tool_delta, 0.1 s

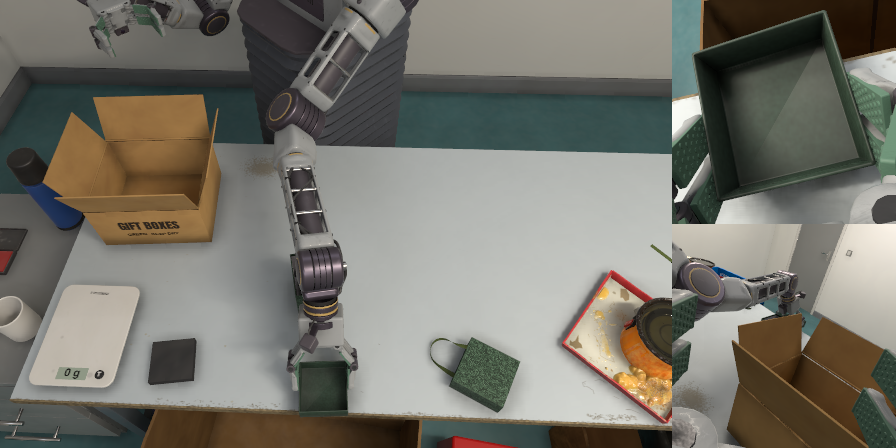R -453 648 963, 63 7 -77, -77 0 -63, 112. L -33 930 290, 1 83 -56, -100 0 -3, 90. Camera 968, -1 82 57, 100 1 0

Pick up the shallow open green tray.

R500500500500500500500 L516502486496514503496
